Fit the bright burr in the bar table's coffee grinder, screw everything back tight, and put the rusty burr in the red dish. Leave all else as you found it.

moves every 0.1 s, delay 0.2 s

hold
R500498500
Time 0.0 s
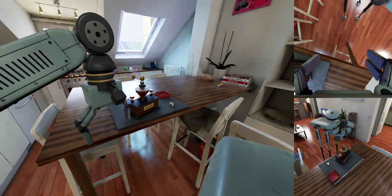C524 R471552312500600500432500427120e414535257 E453524

R500494500e500494500
R500491500e500491500
R500494500e499493500
hold
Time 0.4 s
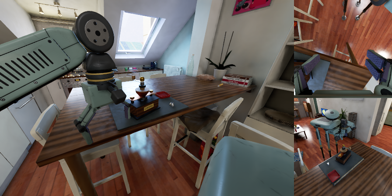C524 R471552312500600500432500427120e414536257 E453524

hold
hold
hold
R500495501502500499460
R498489504506499497460
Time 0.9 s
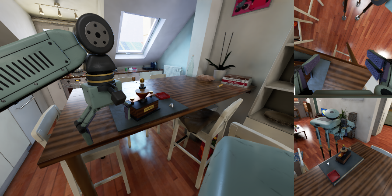C524 R471552312500600500432500427120e413535257 E453524

R496480507511498495460
R493471510515498492460
R490460511519497489460
R486450511522496486461
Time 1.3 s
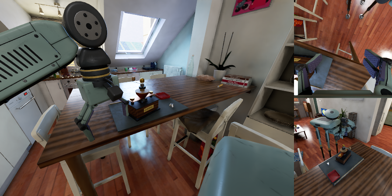C524 R470548313504600509433509426108e412536256 E453524

R484442509522497482500
R481437507521499479500
R479436505518501475500e494510497
R478436504514504471500
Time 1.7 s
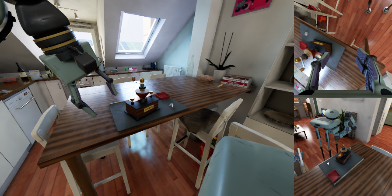C524 R464527318523590538442544431072e409540251 E453524

R477437503509508465500
R476439504504513461500
R476443504500518459500
R478449503496521459500
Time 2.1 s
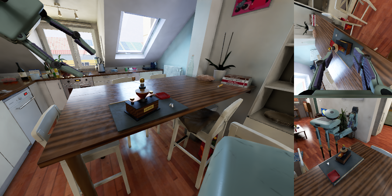C524 R455499319558563552466577446060e407544254 E453524

R480456501493525461500
R480460500491529463500
R481466498489533466500
R483471495489535470500
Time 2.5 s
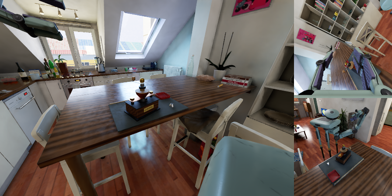C524 R445477320595518526498585447060e411546270 E453524

R483475493489539474500
R483480492490542479500
R484485491493545484500
R484489490495546488500
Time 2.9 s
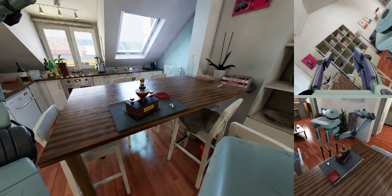C524 R437465318594475477503574432060e421547289 E453524

R484493489499548492500
R483498489503548496500
R484503489508548499500
R485508490513546501500
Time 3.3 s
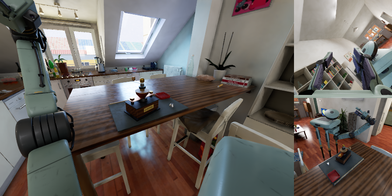C524 R429460314556457429472570435060e435546303 E453524

R484512490518544503500
R485516491523543504500
R486520491527539503500
R487525491531536502500
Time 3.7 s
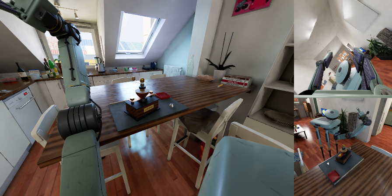C524 R422463309498472404440577478060e452545313 E453524

R487531489536532501500
R489535488539528498500
R489540486541523495500e529492501
R491544484542518492500e530490498
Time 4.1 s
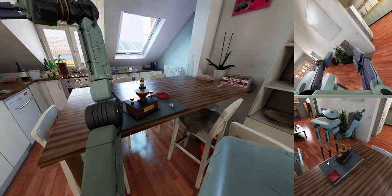C524 R416473305449512415442569544060e468544318 E453524

R493547483539514488500e532488496
R496548484536511486500
R499542488529507487500e519489494
R500534492522504488500e520487492
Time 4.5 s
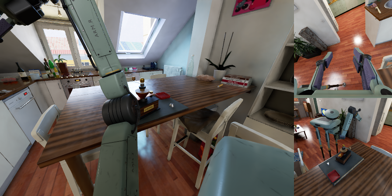C524 R412492299434560455468532589060e482540318 E453524

R501524495515502491500e516489493
R501514497509501495500
R501507499504501497500
R500502500
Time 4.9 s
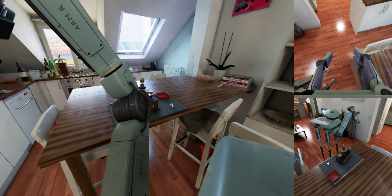C524 R412507295443581485478503598060e490536315 E453524

R500500500500500500500
hold
hold
hold
hold
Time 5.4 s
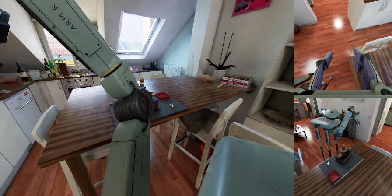C524 R412509294445583488479500598060e490535314 E453524

B500500498
B502499490
B504499480
B506498469
B508497459
B510496449
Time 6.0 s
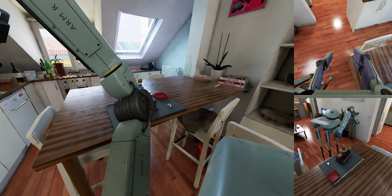C524 R412509294445583488479500598060e490535315 E453524

B511496441
R500500500 B512495434
B513495430
B514494425
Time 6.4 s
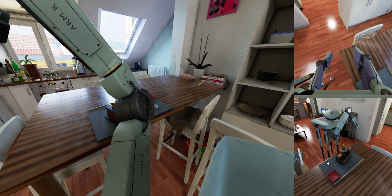C524 R412509294445583488479500598060e491535315 E453524

B514494424
B514494421
B514494422
B514494423
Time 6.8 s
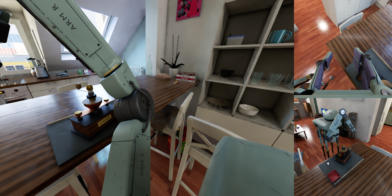C524 R412509294445583488479500598060e491535315 E453524

B513495427
B512496434
B511496441
B509496449
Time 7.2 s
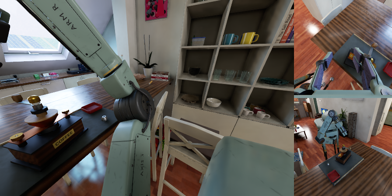C524 R412509294445583488479500598060e490535314 E453524

B508497456
B506498466
B505498477
B503499488
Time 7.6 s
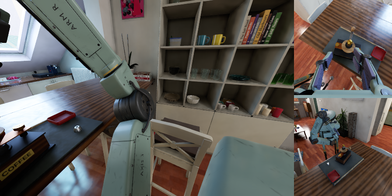C524 R412509294445583488479500598060e490535314 E453524

hold
hold
hold
hold
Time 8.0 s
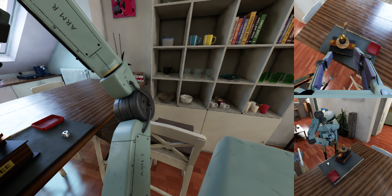C524 R412509294445583488479500598060e490535314 E453524

hold
hold
E502500
E516499
E544496
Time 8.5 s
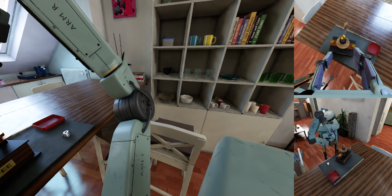C524 R412509294445583488479500598060e490535315 E453524

E578493
E610490
E633489
E643488
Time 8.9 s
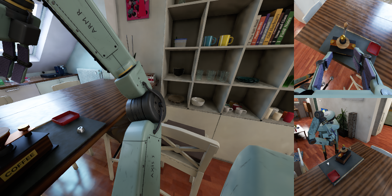C523 R422509306444583496493500600060e503536315 E461523

E638488
E621489
E592492
E556495
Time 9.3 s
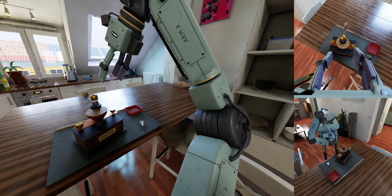C520 R478510335451583527549500587060e550537298 E494521

hold
hold
hold
hold
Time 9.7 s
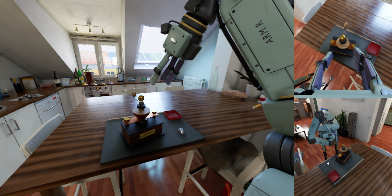C518 R512511336462583541574500568060e570537279 E512519

hold
hold
R495502506499504499481
R488505513498509499500
R478510522497517498500
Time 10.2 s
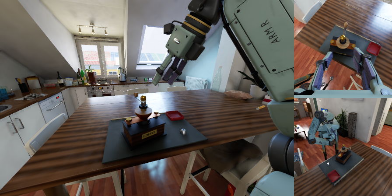C518 R513511337463583542575500566060e570537278 E513519

R470515531496523497500e477486518
R467519535495525497500e471493536
R468522535495524497500e470499541
R478521524496518498500e480502528
